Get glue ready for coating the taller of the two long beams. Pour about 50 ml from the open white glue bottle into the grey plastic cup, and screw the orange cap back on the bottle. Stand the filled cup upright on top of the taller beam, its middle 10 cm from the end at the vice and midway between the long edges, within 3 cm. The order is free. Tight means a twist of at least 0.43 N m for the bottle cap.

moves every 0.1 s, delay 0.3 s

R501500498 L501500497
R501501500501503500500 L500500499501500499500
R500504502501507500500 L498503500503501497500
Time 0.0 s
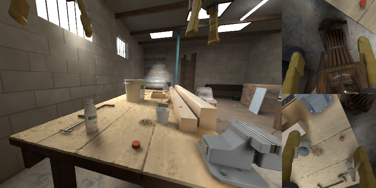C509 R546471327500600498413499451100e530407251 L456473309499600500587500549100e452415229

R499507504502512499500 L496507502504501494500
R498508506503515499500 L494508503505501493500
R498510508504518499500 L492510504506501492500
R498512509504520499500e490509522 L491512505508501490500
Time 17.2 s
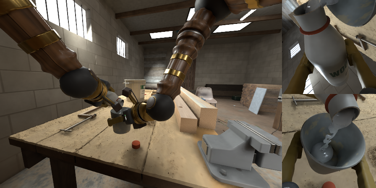C509 R480541349440544567574500567086e550449315 L464520358496534594463587467053e446445255

hold
hold
hold
hold
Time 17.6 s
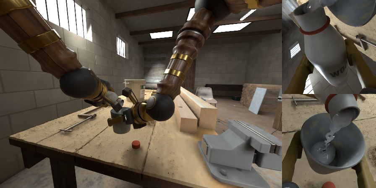C509 R480541349440544567574500567086e550449315 L464520358496534594463587467053e446445255

hold
hold
hold
hold
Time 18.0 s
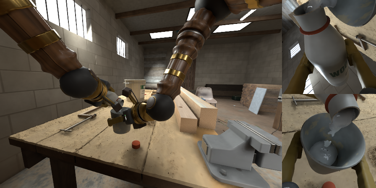C509 R480541349440544567574500567086e550449315 L464520358496534594463587467053e446445255

hold
hold
hold
hold
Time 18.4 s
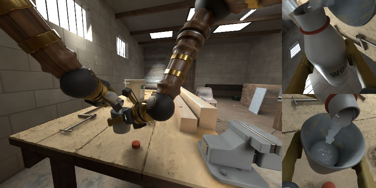C509 R480541349440544567574500567086e550449315 L464520358496534594463587467053e446445255

hold
L501499498500500499500
L499501497500498496500
L497504496501497491500
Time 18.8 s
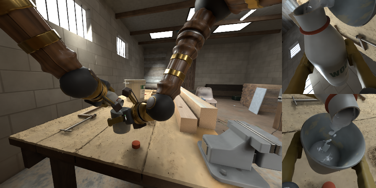C509 R480541349440544567574500567086e550449315 L464520358496534594463587467053e446445255

L494507496501495485500
L492508496501494482500
L493506497501495486500
hold
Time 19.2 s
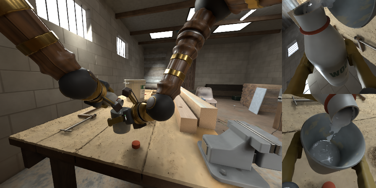C509 R480541349440544567574500567086e550449315 L464521357497535594470589466053e445446255

hold
L500499498500499499500
L497503497500497493500
L494507496500495486500
